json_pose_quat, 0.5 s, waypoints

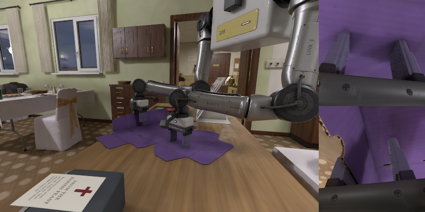R 441 -241 49, 0 0 -100, -36 93 0, 45. L 343 24 15, 0 0 -100, 34 -94 0, 60. Base. Camera 614 524 262, -34 -92 -18, -94 35 0
{"right": {"position": [0.441, -0.241, 0.049], "rotation": [0.000, -0.183, 0.983, -0.002], "gripper": 0.045}, "left": {"position": [0.343, 0.024, 0.015], "rotation": [0.000, 0.985, 0.173, 0.000], "gripper": 0.060}, "base": [0.000, 0.000, 0.000]}

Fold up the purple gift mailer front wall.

{"right": {"position": [0.444, -0.249, 0.044], "rotation": [0.000, -0.183, 0.983, -0.001], "gripper": 0.000}, "left": {"position": [0.343, 0.025, 0.008], "rotation": [-0.001, 0.985, 0.174, 0.002]}, "base": [0.000, 0.000, 0.001]}
